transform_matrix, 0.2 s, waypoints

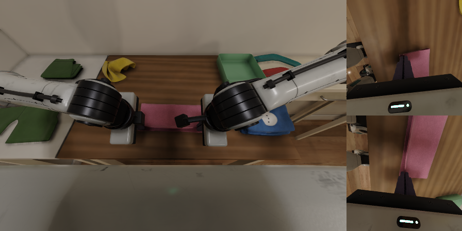R 330 -102 27, 32 -1 -95, 95 -1 32, 3. L 334 124 29, 32 0 -95, 95 0 32, 3. Base. Head 0 58. Camera 139 0 422, 53 0 -85, 0 -100 0
right matrix: 0.008 0.948 0.317 0.330 1.000 -0.006 -0.007 -0.102 -0.005 0.317 -0.949 0.027; gripper: 0.003
left matrix: 0.002 0.948 0.318 0.334 1.000 -0.004 0.005 0.124 0.006 0.318 -0.948 0.029; gripper: 0.003
base: 0.000 0.000 0.000
head: 0.002 1.018

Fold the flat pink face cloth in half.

right matrix: 0.008 0.948 0.318 0.324 1.000 -0.006 -0.008 -0.102 -0.006 0.318 -0.948 0.021; gripper: 0.013
left matrix: 0.002 0.950 0.314 0.328 1.000 -0.004 0.005 0.124 0.006 0.314 -0.950 0.023; gripper: 0.013
